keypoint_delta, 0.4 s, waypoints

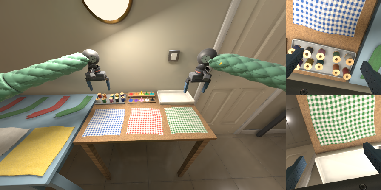R 334 340 519, 0 100 0, -100 0 -4, 110. L -298 351 567, 0 100 0, -100 0 -4, 110. Base. Camera 533, 0 58 81, 100 0 0

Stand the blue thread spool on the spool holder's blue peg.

R500499499500500501500501501 L500499499500501501500501501 B525477500
